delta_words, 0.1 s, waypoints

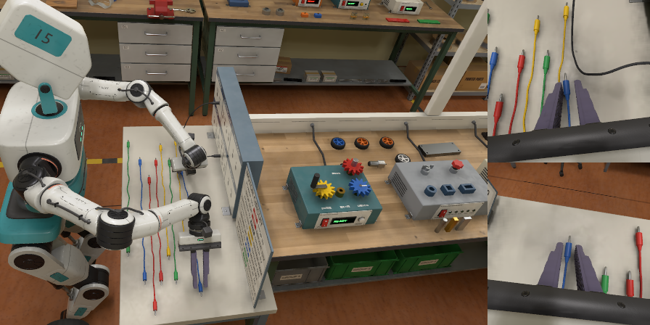R 21 1181 677, 11 82 -56, -98 0 -20, 22. L -87 1182 1173, -20 82 54, 94 0 34, 22. Base. Camera 1204, 9 68 72, 99 -13 0

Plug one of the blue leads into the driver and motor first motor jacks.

R down 7 tipaway 0 L right 7 down 6 away 2 tipaway 0 B500500500
